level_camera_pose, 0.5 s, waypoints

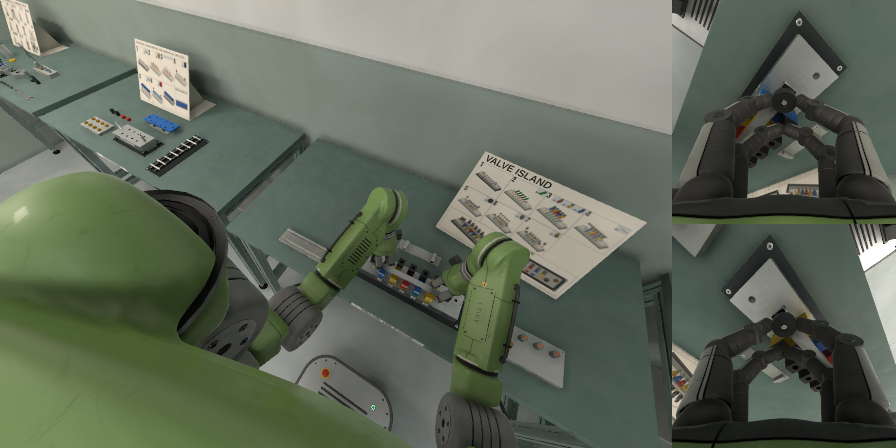R 307 681 247, -4 99 10, -93 0 -37, 22, tips 19 -19 147, 18 20 147, -18 10 143, -18 -10 143. L 138 682 349, 10 99 1, -13 0 99, 22, tips 18 19 146, 18 -19 146, -18 -6 142, -18 6 142. Base. Camera 780, 0 82 57, 100 0 0
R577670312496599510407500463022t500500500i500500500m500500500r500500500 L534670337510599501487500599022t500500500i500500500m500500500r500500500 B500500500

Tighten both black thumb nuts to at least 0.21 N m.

R581670311507599508426500567007t500507498i499490497r500499501 L533670333506599491583501556007t500487496i500519492m500506497r500495497
